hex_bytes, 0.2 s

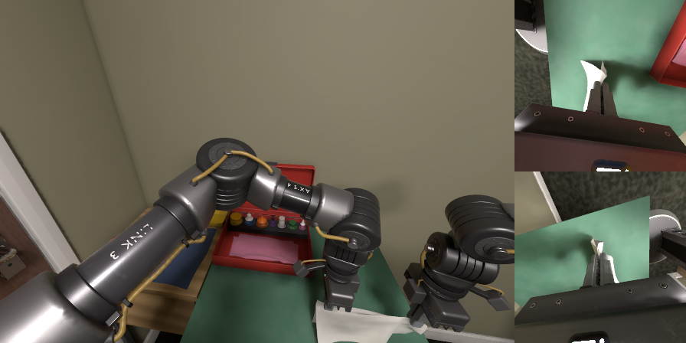R 364 502 242, 0 100 1, -18 0 -98, 3. L 175 502 277, 0 100 1, 18 -1 98, 2. Base. Camera 610, 0 45 89, 100 0 0

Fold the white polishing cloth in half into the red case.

6887146B38547FA7E7F209758E26A67938017F1FFF800800800
